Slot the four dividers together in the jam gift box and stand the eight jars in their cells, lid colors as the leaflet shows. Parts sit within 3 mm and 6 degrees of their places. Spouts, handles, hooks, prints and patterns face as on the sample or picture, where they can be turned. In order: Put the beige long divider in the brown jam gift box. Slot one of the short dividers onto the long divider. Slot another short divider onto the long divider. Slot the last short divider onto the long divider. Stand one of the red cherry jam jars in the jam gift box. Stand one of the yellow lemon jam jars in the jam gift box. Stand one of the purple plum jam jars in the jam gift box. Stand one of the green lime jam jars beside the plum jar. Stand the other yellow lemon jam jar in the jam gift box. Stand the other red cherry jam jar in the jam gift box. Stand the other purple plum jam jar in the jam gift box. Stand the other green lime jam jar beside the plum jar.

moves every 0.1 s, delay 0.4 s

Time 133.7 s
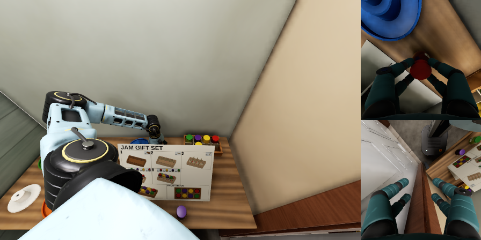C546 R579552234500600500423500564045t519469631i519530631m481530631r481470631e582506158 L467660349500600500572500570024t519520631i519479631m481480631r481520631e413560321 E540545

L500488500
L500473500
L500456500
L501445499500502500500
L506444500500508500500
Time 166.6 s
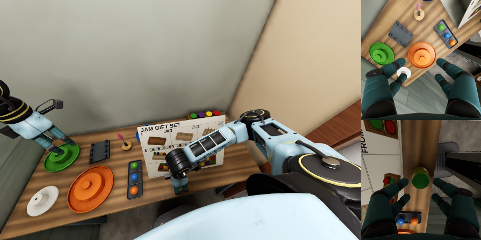C551 R499649285500600500526500403046t519469631i519531631m481531631r481469631e569585316 L398591302500600500586500448059t518538631i519462631m481462631r481538631e378549229 E478550

R502518499t500505500i500495500m500495500r500505500
R501516499t500505500i500495500m500495500r500505500
R501512500t500505500i500495500m500495500
Rt500505500i500495500m500495500r500505500
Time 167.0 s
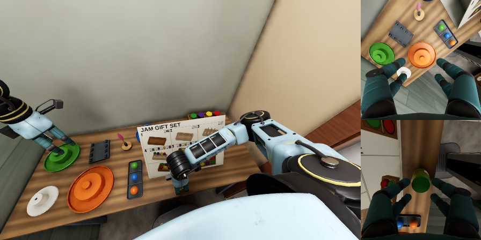C551 R500654285500600500528500404038t519473631i519527631m481527631r481473631e569586315 L398591302500600500586500448059t518538631i519462631m481462631r481538631e378549229 E478550

Rt500505500i500495500m500495500r500504500
Rt500501500i500495500m500495500r500504500
Rt500501500i500499500m500499500r500501500
Rt500506498i500492498m500492497r500508498
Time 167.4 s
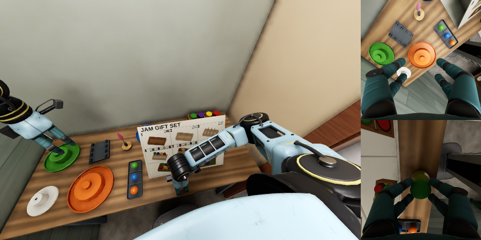C551 R500658286500600500528500404027t519479631i519522631m481522631r481478631e569588314 L398591302500600500586500448059t518538631i519462631m481462631r481538631e378549229 E478550

Rt500512496i500485495m500485494r500515495
R500501499t500514495i500481492m500480492r500520492
hold
hold
R500488499r500517493
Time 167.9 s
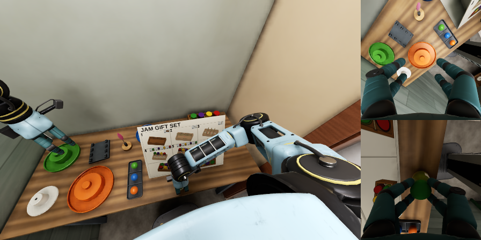C551 R501658286500600500528500404021t519482631i519519631m481519631r481481631e569588314 L398591302500600500586500448059t518538631i519462631m481462631r481538631e378549229 E478550

R500474499
R500458500
R501447500e499479512
R502441504
R504439510500500499500
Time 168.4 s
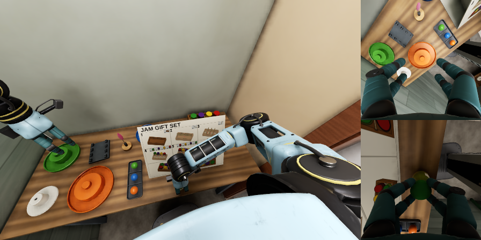C551 R500655285500600500528500404020t519482631i519518631m481519631r481481630e570587315 L398591302500600500586500448059t518538631i519462631m481462631r481538631e378549229 E478550

R508441522
R512444535
R516449547500501499500
R519452555
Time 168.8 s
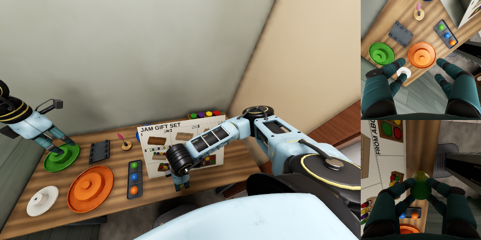C551 R501636287499600500528501404020t519482631i519518631m481519631r481481630e570580319 L398591302500600500586500448059t518538631i519462631m481462631r481538631e378549229 E478550

R523454559500502500500
R526453558500502500500
R529452555500502500500
R532450551
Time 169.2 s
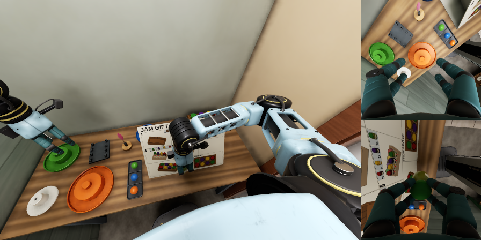C551 R505619300500600500527500404020t519482631i519518631m481519631r481481630e578569320 L398590302500600500586500448059t518538631i519462631m481462631r481538631e378549229 E478550

R535449549500502500500
R536449548
R535451550501502499500
R533457554501502499500
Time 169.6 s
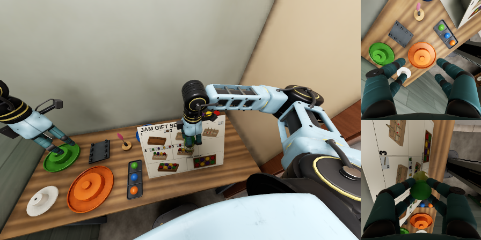C551 R514603319500600499525499403020t519482631i519518631m481519631r481481630e589560316 L398590302500600500586500448059t518538631i519462631m481462631r481538631e378549228 E478550

R531475559
R530496563501502499500
R529519564501502499500
R530535562501502499500
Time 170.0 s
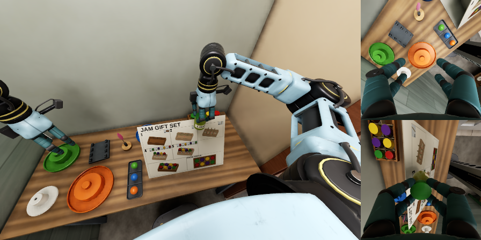C551 R524588334500600499523499403020t519482631i519518631m481519631r481481630e594555314 L398590302500600500586500448059t518538631i519462631m481462631r481538631e378549229 E478550

R532545556501502499500
R535551550e500510499
R540554544502502499500e502508498
R544556538502502499500
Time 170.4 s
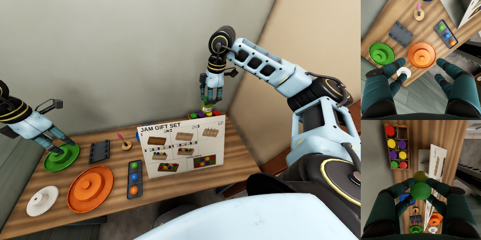C551 R534588357500600499521499402020t519482631i519518631m481519631r481481630e594555314 L398590302500600500586500448059t518538631i519462631m481462631r481538631e378549228 E478550

R548556533502502499500
R550557528
R547555524501502499500
R542553520
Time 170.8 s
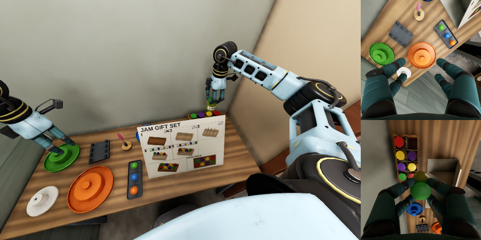C551 R546605372500600499519499402020t519482631i519518631m481519631r481481630e594558314 L398591302500600500586500448059t518538631i519462631m481462631r481538631e378549228 E478550

R533548514
R524543509502501499500
R514535505
R507527502
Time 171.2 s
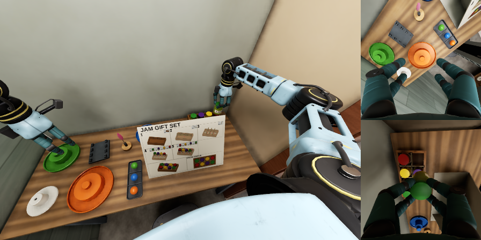C551 R561622382500600499517499402020t519482631i519518631m481519631r481481630e593562313 L398590302500600500586500448059t518538631i519462631m481462631r481538631e378549228 E478550

R503517500
R501510499
hold
hold
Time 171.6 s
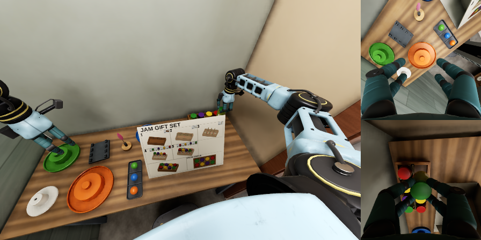C551 R568634384500600500516500401020t519482631i519518631m481519631r481481630e592566313 L398590302500600500586500448059t518538631i519462631m481462631r481538631e378549228 E478550

hold
hold
hold
R501506499500499500500
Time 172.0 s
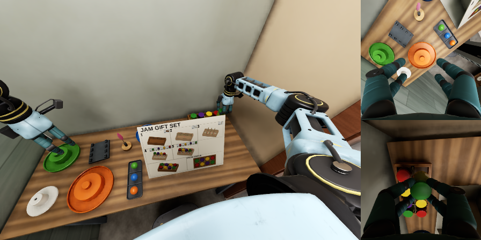C551 R568637384500600500516500401020t519482631i519518631m481519631r481481630e591567313 L398591302500600500586500448059t518538631i519462631m481462631r481538631e378549228 E478550

R501513499499498501500
R501520499
R500522499
R501521499
R500519499
R500518499
